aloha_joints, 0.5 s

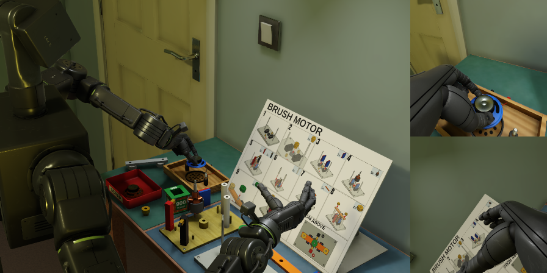R joints -6 53 -3 125 32 -6 117, 505 -220 250, 42 89 16, 90 -43 1, 81, tips 13 -10 103, 18 89 104, 3 90 105, -11 90 102, -24 88 86. L joints 74 62 -99 122 20 -77 148, 527 260 74, 49 -29 -82, -50 -86 0, 18, tips 13 -19 104, 12 -61 106, 6 -38 52, -9 -36 47, -18 -35 43. Torso joints 669. Base. Camera -99 -1059 884, 40 80 -45, 90 -45 0
[1.293, 1.087, -1.723, 2.136, 0.354, -1.347, 2.581, 0.22, 0.013, -0.019, 0.104, 0.012, -0.061, 0.106, 0.006, -0.038, 0.052, -0.009, -0.036, 0.047, -0.018, -0.035, 0.043, -0.098, 0.919, -0.047, 2.178, 0.559, -0.106, 2.036, 1.00, 0.013, -0.010, 0.103, 0.018, 0.089, 0.104, 0.003, 0.090, 0.105, -0.011, 0.090, 0.102, -0.024, 0.088, 0.086, 0.669, 0.000, 0.000, 0.000]

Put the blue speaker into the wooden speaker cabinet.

[1.253, 1.066, -1.747, 2.099, 0.303, -1.319, 2.618, 0.03, 0.015, -0.041, 0.098, 0.017, -0.035, 0.097, 0.006, -0.038, 0.052, -0.009, -0.036, 0.047, -0.018, -0.035, 0.043, -0.099, 0.917, -0.048, 2.176, 0.558, -0.103, 2.035, 1.00, 0.013, -0.010, 0.103, 0.018, 0.089, 0.104, 0.003, 0.090, 0.105, -0.011, 0.090, 0.102, -0.024, 0.088, 0.086, 0.670, 0.000, 0.000, 0.000]
